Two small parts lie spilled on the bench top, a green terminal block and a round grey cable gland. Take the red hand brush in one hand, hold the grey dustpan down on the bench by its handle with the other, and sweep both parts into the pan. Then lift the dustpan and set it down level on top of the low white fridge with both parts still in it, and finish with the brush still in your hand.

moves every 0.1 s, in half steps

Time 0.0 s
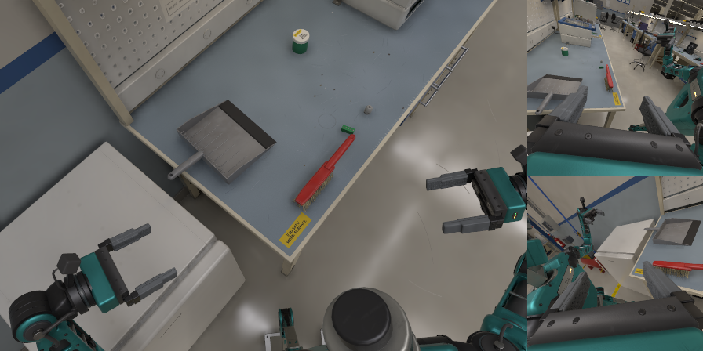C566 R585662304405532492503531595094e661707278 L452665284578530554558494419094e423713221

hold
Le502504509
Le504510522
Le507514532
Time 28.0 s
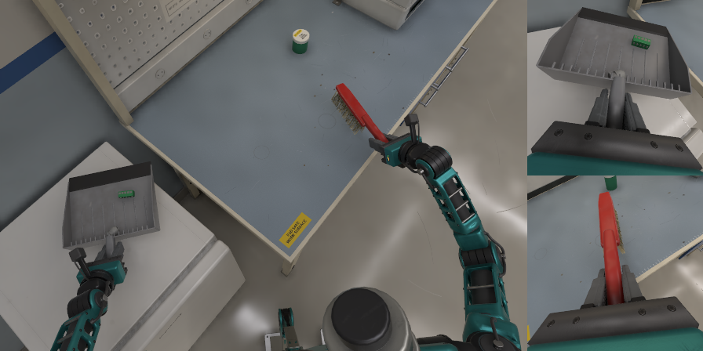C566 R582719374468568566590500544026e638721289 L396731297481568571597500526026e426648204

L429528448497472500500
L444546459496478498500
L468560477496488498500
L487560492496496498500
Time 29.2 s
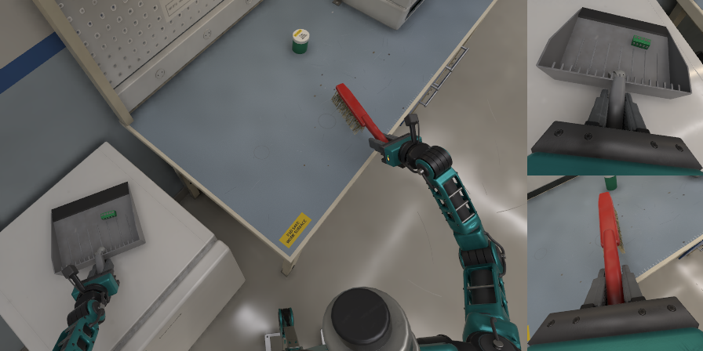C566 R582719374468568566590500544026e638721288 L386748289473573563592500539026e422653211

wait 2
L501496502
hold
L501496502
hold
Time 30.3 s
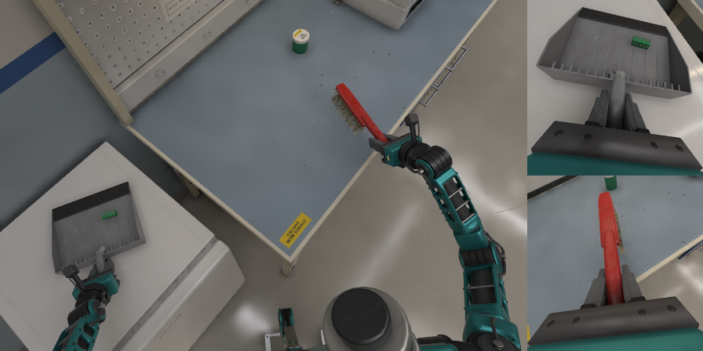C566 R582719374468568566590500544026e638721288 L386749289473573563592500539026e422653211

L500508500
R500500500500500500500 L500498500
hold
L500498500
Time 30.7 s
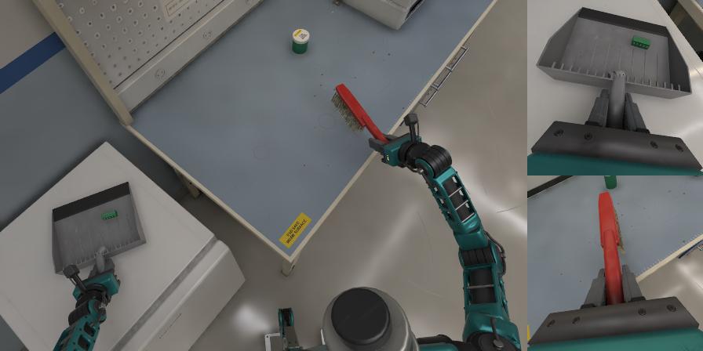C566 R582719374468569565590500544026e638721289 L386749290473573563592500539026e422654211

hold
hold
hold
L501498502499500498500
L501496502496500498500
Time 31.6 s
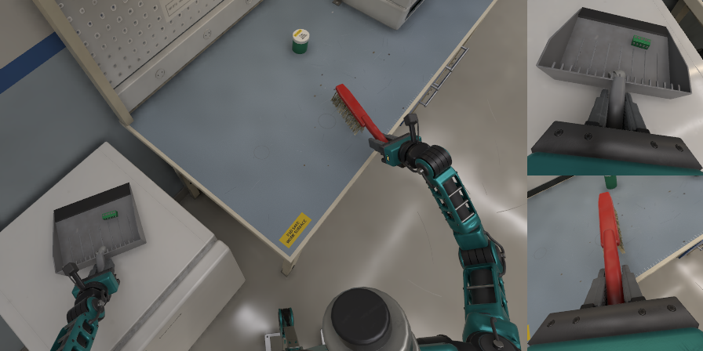C566 R582719374468568566590500544026e638721289 L386749290474575561592500539026e422653213

hold
L500500500
hold
hold
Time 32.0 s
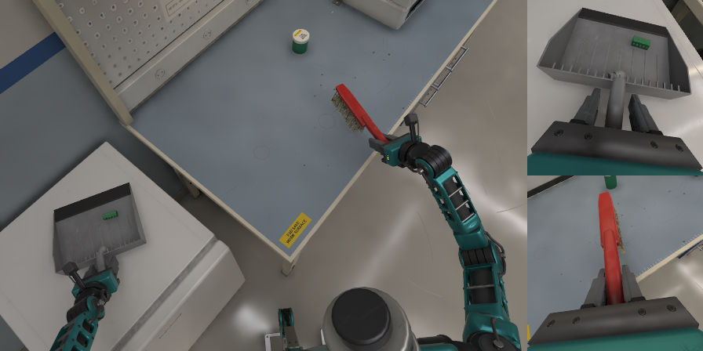C566 R582719374468568566590500544026e638721289 L386749290474575561592500539055e422652213

hold
L502494496
L503482490
L507462482
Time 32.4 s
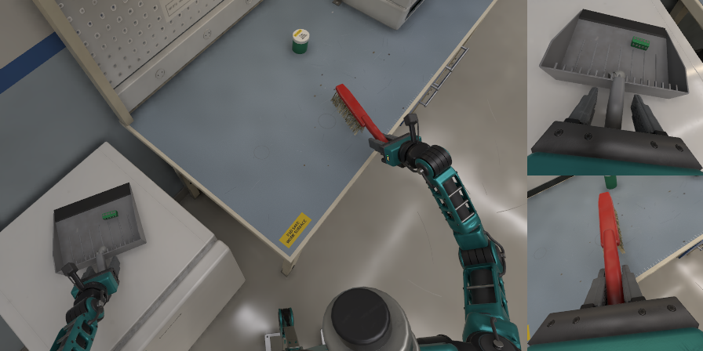C566 R582719374468568565590500544026e638721289 L386747289474575561592500539060e423651212

L511440474
L515426466
L517422460
L517426460
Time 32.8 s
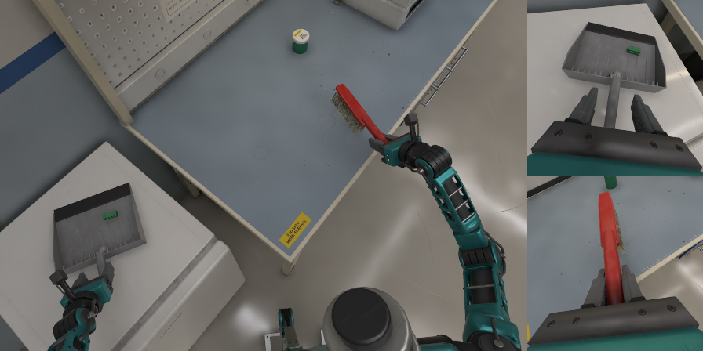C566 R582719374468568565590500544026e638721289 L389732282474575561592500539060e431642200

L516432461
L513446468
L509464478
L504482489
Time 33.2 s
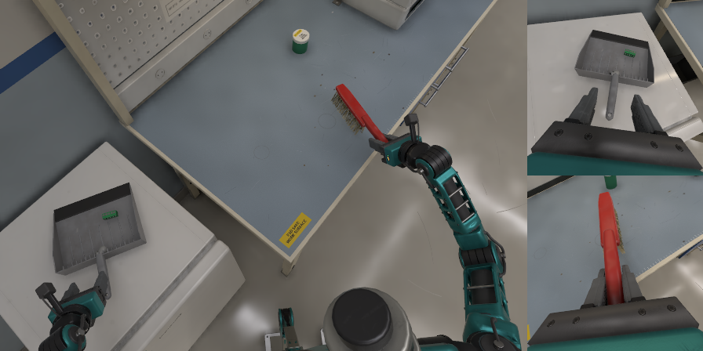C566 R582719374468568566590500544026e638721289 L392720275474575561592500539060e439638189

hold
L500498500
hold
L500500500
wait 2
L499502498
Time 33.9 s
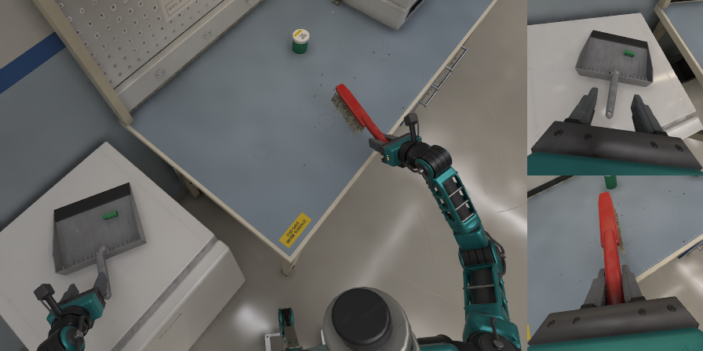C566 R582719374468568566590500544026e638721289 L392719274474575561592500539060e440638189

hold
hold
hold
hold
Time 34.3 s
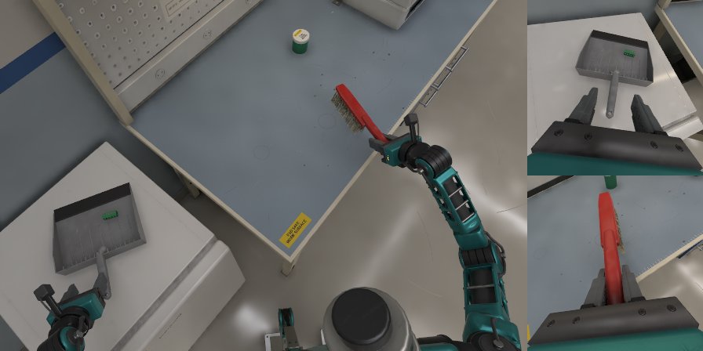C566 R582719374468568566590500544026e638721289 L392719274474575561592500539060e440638189

hold
hold
hold
hold
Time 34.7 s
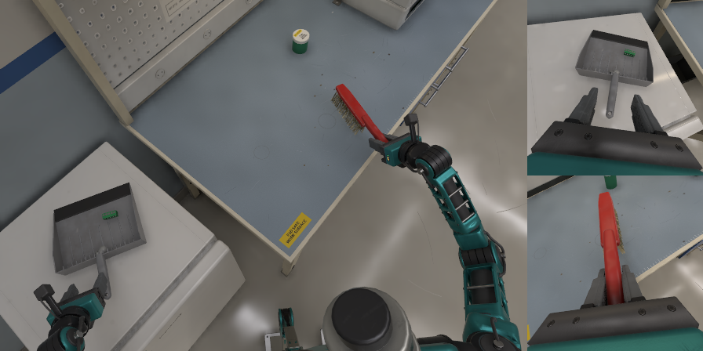C566 R582719374468568566590500544026e638721289 L392719274474575561592500539060e440638189

done
